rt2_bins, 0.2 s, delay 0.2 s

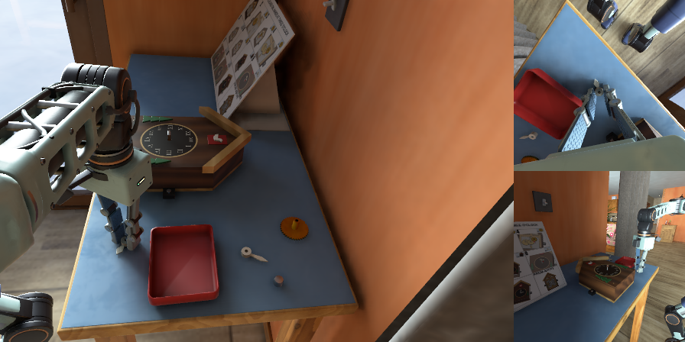R 392 40 22, 0 -1 -100, -76 65 0, 19. Camera 426 -377 540, 32 68 -66, 94 -32 13

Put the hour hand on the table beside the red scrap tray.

0 128 128 132 128 128 128 200
